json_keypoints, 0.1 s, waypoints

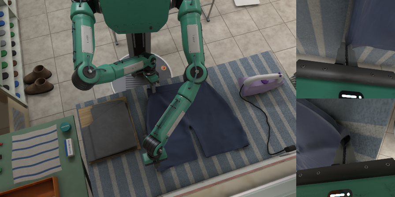R 399 71 854, 50 12 -86, -78 -39 -50, 4. L 829 57 871, 33 7 -94, -23 97 -1, 3. Base. Camera 934 18 2037, -38 2 -93, 6 100 -1
{"right": {"points": [339.4, 57.0, 957.6, 408.1, 76.0, 860.3, 389.6, 66.8, 848.3]}, "left": {"points": [788.7, 48.3, 983.3, 826.2, 67.9, 870.4, 831.6, 45.6, 870.6]}, "base": [0.0, 0.0, 0.000]}

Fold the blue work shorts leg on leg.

{"right": {"points": [331.9, 64.6, 974.8, 406.5, 88.8, 883.0, 391.9, 72.2, 870.3]}, "left": {"points": [784.7, 70.8, 1043.6, 820.7, 92.6, 930.6, 826.9, 68.0, 930.6]}, "base": [0.1, -0.2, 0.000]}
